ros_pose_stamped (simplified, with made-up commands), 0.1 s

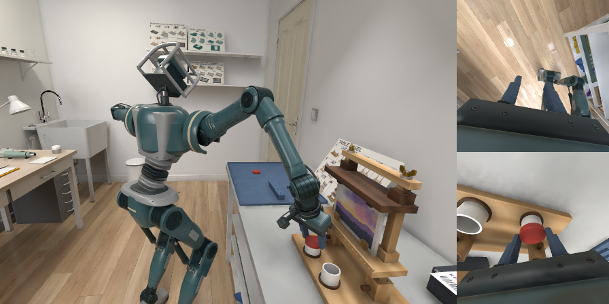R -22 -723 74, 36 -14 -92, 35 94 -1, 50. L 329 334 166, -1 0 -100, 0 -100 0, 46. Base. Camera -668 -841 514, 79 55 -28, 58 -82 3
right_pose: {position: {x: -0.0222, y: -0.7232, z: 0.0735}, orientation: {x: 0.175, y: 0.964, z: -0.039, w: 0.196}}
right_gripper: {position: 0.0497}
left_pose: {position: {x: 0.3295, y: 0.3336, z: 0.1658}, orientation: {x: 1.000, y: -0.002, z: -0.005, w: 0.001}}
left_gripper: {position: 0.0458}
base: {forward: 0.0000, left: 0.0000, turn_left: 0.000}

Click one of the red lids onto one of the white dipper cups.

right_pose: {position: {x: -0.0224, y: -0.7233, z: 0.0674}, orientation: {x: 0.175, y: 0.964, z: -0.039, w: 0.196}}
right_gripper: {position: 0.0397}
left_pose: {position: {x: 0.3294, y: 0.3331, z: 0.1661}, orientation: {x: 1.000, y: -0.002, z: -0.005, w: 0.001}}
